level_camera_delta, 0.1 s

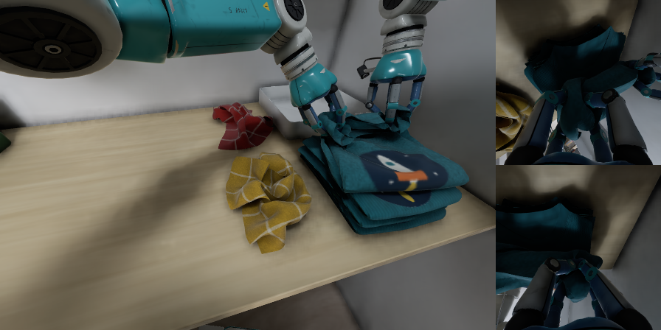R 303 183 349, 9 92 -37, 83 -28 -49, 7, tips 0 -6 121, 4 0 126, 0 14 126, -14 0 124. L 171 188 319, 57 78 -25, 62 -21 76, 7, tips 0 11 119, 10 0 119, 0 -9 124, -9 0 124. Base. Head 5 42. Camera 1093, 0 67 74, 100 0 0

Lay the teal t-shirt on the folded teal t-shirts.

R499511506502500503493t500509495i475500484m500472483r522500487 L498510506503499503493t500482488i471500476m500539463r539500462 B500500500 E500499
